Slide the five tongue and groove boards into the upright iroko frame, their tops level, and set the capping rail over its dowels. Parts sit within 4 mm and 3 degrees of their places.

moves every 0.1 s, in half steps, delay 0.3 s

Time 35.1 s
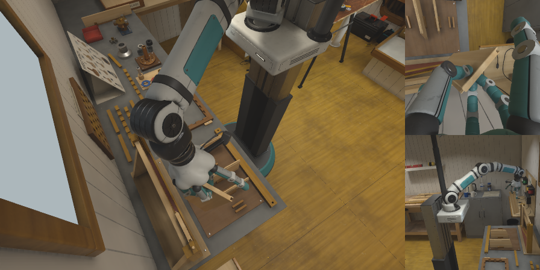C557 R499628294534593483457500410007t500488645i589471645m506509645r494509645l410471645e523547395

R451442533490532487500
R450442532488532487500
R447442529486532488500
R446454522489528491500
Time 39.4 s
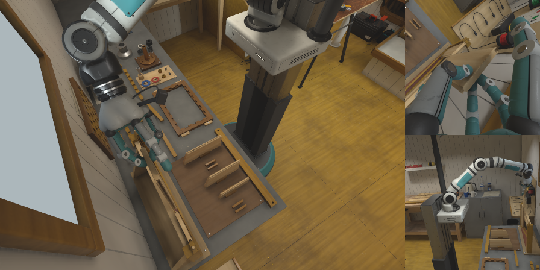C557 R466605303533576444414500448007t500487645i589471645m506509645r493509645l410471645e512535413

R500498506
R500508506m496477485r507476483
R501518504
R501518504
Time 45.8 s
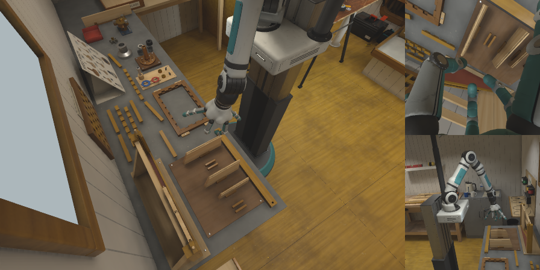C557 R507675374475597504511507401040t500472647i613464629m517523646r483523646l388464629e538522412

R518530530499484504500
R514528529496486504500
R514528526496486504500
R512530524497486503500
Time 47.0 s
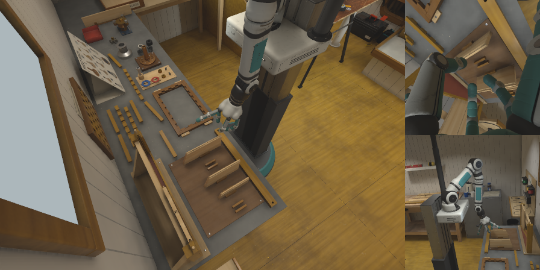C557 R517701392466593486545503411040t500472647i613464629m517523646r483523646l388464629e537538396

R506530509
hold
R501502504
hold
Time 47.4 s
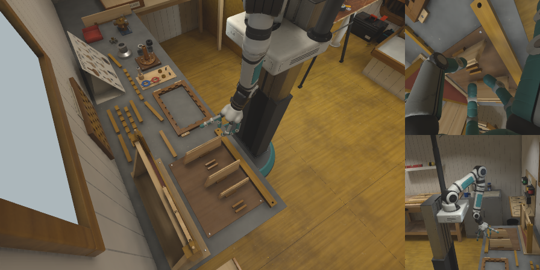C557 R520713394465592480551500414040t500472647i613464629m517523646r483523646l388464629e535556385

hold
hold
hold
R499500499
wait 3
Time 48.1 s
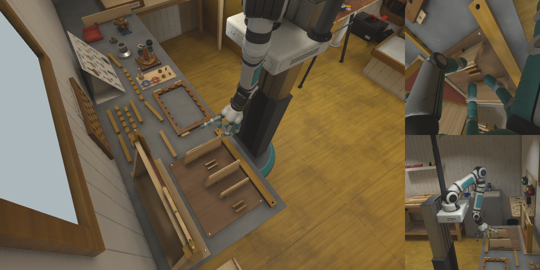C557 R520714394465592480551500414040t500472647i613464629m517523646r483523646l388464629e535558384

R490526498t500504500m498498500r502498500
R482552493499498501500t500505500m497496500r503497500
R482562493t500505500
R486556494t500505500m497496500r503497500
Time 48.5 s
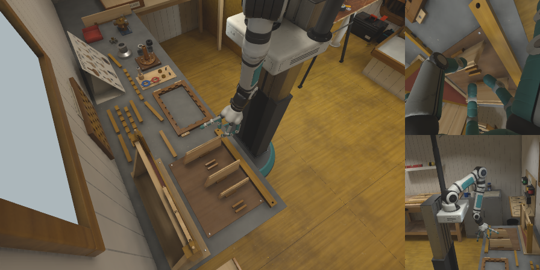C557 R519716393465592480551500414040t500473647i613464629m516522646r483522646l388464629e534560384

R493540498t500505500m497496500r502497500
R497524503t500505500m497496500r502496500
Rt500506500m497496500r502496500
R500502503t500505500m497496500r503496500
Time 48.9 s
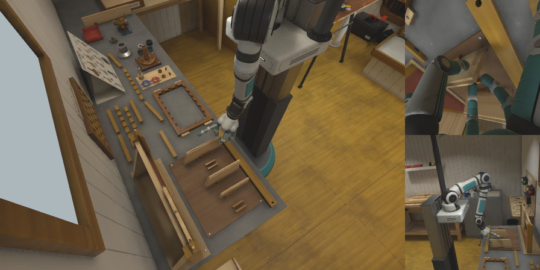C557 R516728392465591479552500415028t500479647i613464629m513518647r487519646l388464629e530573381

Rt500506500m497496500r503496500
Rt500506500m497496500r503496500
Rt500506500m497495500r503496500
Rt500500499m500499499r503496500
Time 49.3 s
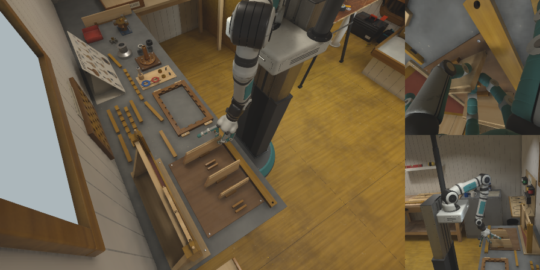C557 R516730392465591479552500415018t500485647i613464629m510514647r489515647l388464629e529574381

Rt500505497i500500501m498496497r502497498
R499496501499500499500t500511493i497501503m495492494r504494495l504501504
R496480499501500496500t500516491i494502505m493489493r506491493l506502505
R487460496504500493500i494502505m493489493l506502505
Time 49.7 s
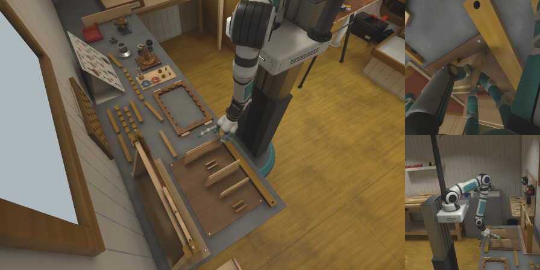C557 R516730392465591479552500414013t500487648i613463629m509513647r491512647l388464629e529574381

R478438488504500490500i494502505r505490494l506502505
R468424484504500490500t500514491i494502505m495489493r504490494l506502505
R458420477504500493500i494502505l506502504
R454424475504500493500i494502504m496489494l506502504
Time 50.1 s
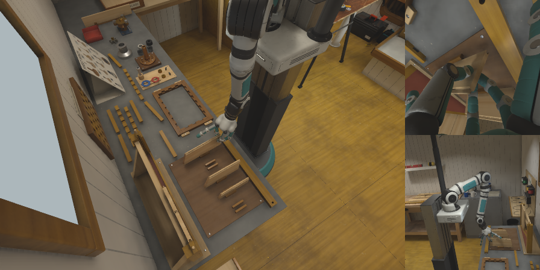C557 R514724391468593481552500414010t500489647i607465634m507512646r493512646l393466634e527569383

R450430471504500493500i494502504l506502504
R447436468504500493500i493502504m497489494r503490494l507502504
R452448471503500494500i493502504l507502504
R462464481i493502504m498489495
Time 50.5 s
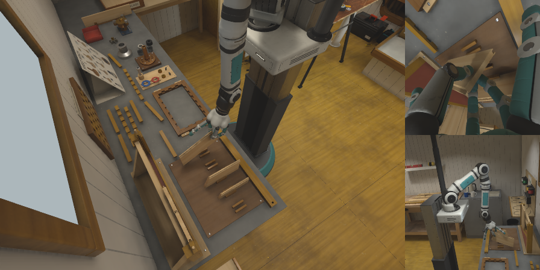C557 R505708386474595484552500414009t500489646i600467639m506512646r493512646l400468639e521549394

R479482490i494502503l504501502
R493492498500500500500
hold
R501498504m499488495r502489495l503501501
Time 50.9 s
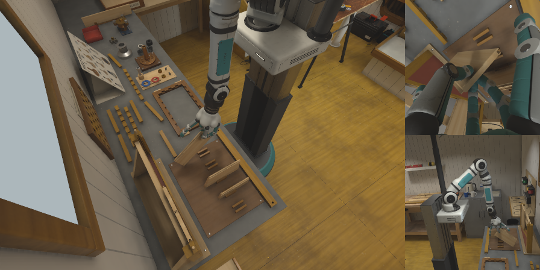C557 R495699380478596486552499414009t500489647i593470644m506511645r493512645l407470643e519538404

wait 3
R501500504
hold
Rt500515491i499500500m500488495r501489494
hold
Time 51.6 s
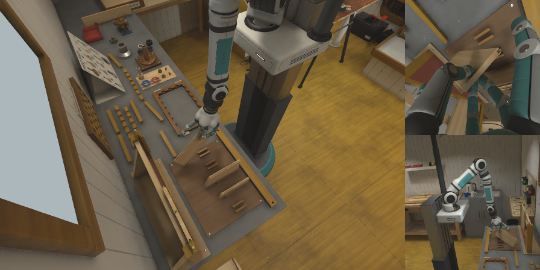C557 R495699380478597486552500415009t500488647i590471645m507511646r493511646l412471645e519538404

hold
Rt500523484i502499499m496483490r505483490l497499499
R501496501t500531475m491476483r510477483
R501490501500502500500i501500500l499500500
R501486499500504500500t500531475
R499482496501506499500i499501501r509477483
R497478494501506499500
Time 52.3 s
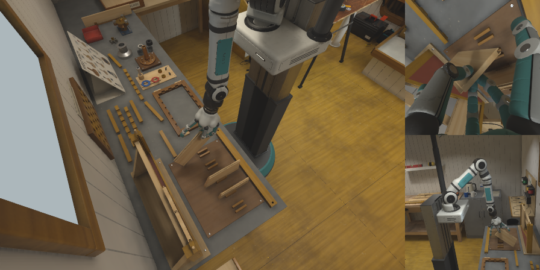C557 R495699380478597486552500415008t500489647i590470644m506510645r493511645l409470644e519538404

R497476494501506499500
R499478493500506497500
R499478493500506497500m493476484r508477483l501500500
R499480493501506499500
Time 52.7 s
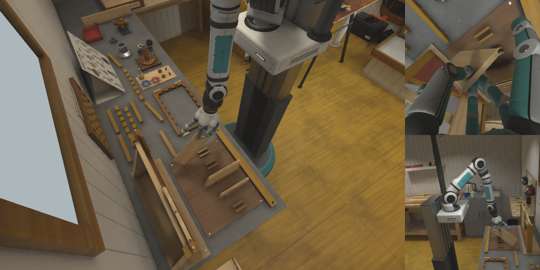C557 R495695378479597488548500412008t500489646i590471645m506510645r493510645l410471645e521534406

R497482494501506499500
R497482494501506499500
R497480494500506497500
R499480493501508496500
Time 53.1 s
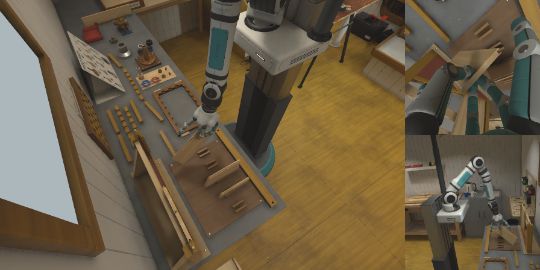C557 R495691376480597490545500410008t500489646i589471645m506510645r493510645l411471645e522532407

R496476490501510496500
R495472486501512496500m494476485r507477484
R490464481503514494500
R488456473504518493500
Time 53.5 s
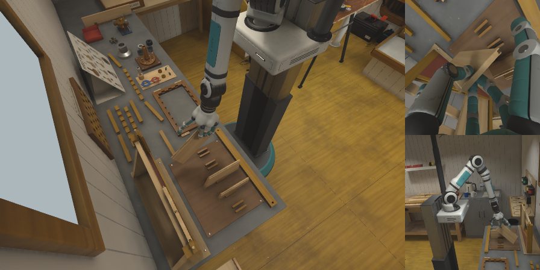C557 R494688374481598492540500408008t500489646i589471645m506510645r493510645l411471645e524530409

R482446464504524490500
R477438456503530486500
R473434451502534484500t500532474m495476485r506477484
R470434449502536484500
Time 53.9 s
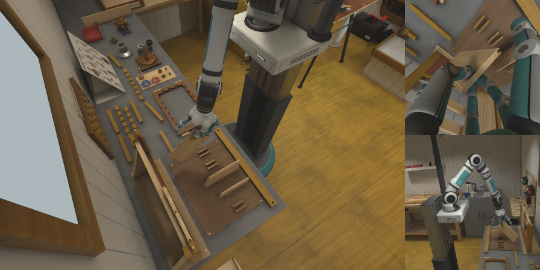C557 R492679369486599497528501404008t500489646i589471645m506510645r493510645l411471645e526527412

R470438449502536484500
R470440451499536484500
R470442457497534486500
R471442458496534484500m496476485
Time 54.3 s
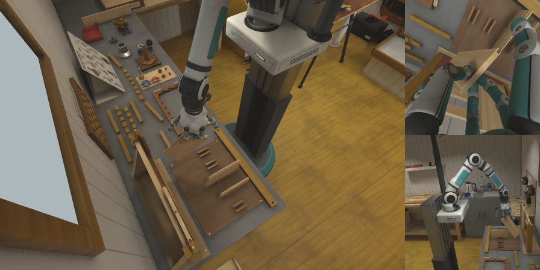C557 R486666358497600501503501400008t500489646i589471645m506510645r493510645l411471645e524526413

R471444461496534484500
R472446466496534484500
R474446467493534484500m497476485r505477485
R474446470493536484500
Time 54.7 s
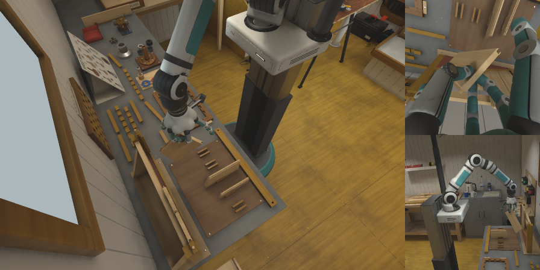C557 R480653347509600499477501403008t500489646i589471645m506510645r493510645l411471645e521528414

R474446473492534486500
R474446475490534484500
R475446477489534486500
R476446481489534486500
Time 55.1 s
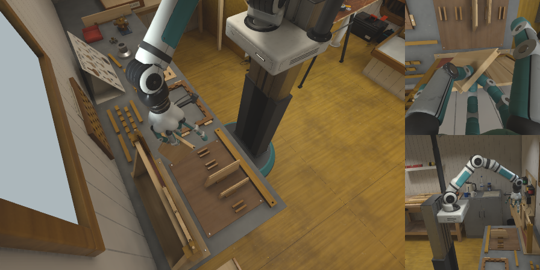C557 R474642339519598491453502412008t500489646i589471645m506510645r493510645l411471645e517530414

R478444483486534486500
R481442483485534487500t500532473m498476485r504477485
R485440487485532487500
R486434488483530488500
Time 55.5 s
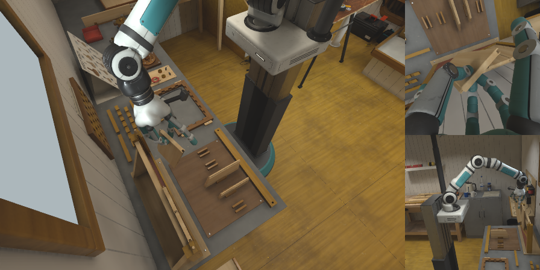C557 R469631334526594478432502427008t500489646i589471645m506510645r493510645l411471645e515529417

R482436490482526487500
R476440487480516488500
R468456487483508491500m499476486r503477486
R462476487487502493500
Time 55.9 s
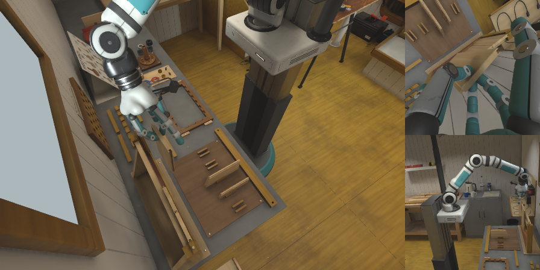C557 R465618329527588461417501444008t500489646i589471645m506510645r493510645l411471645e515526422

R465492489490500493500
R473496492493500496500
R485496495
R493496498
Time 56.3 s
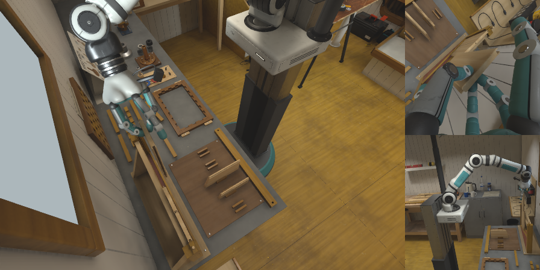C557 R459610326530582451414501449008t500489646i589471645m506510645r493510645l411471645e512528422

hold
R500498503
Rm500476487r502477486
hold
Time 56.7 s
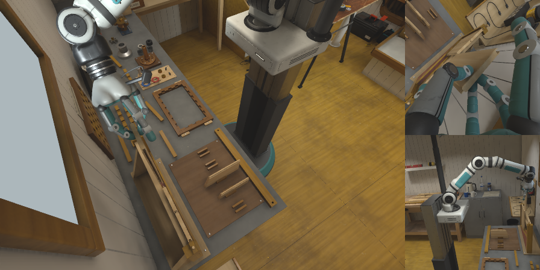C557 R455610324532580449414501449008t500489646i589471645m507510645r493510645l411471645e508531421

hold
R500500503499500499500
R501504501499498499500
R501510501
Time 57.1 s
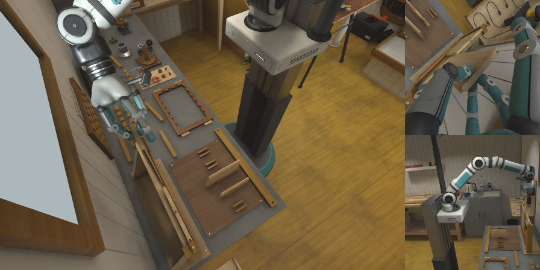C557 R454610324532580449414501449008t500489646i589471645m507510646r493510645l411471645e508531421

R501514501
R501516504m501475487r501477487
R501514504
R501512504
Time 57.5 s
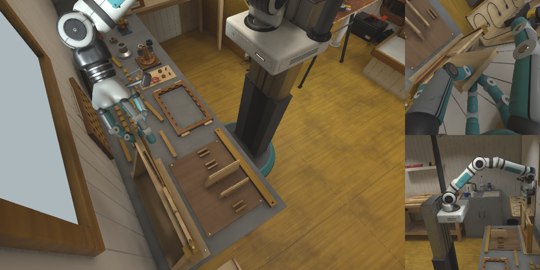C557 R454612323533579449415502448008t500489646i589471645m507510646r493510645l411471645e508532420

R501512504
R501508504
hold
hold
